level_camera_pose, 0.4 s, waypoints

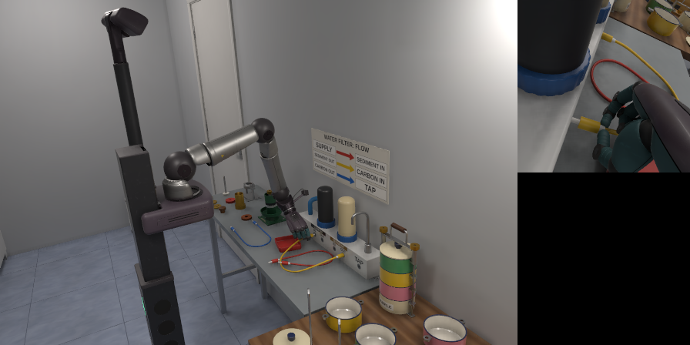R 134 857 1572, 24 97 8, 29 0 -96, 0, tips 17 37 106, 20 54 108, 7 45 63, -11 43 56, -22 42 51. Base. Camera 1701, -3 32 95, 100 9 0
R534714643524597508529500404000t500500500i500500500m500500500r500500500l500500500 B500500500

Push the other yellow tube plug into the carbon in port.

R538714646524597508529500404000t503519488i503481487l501500500
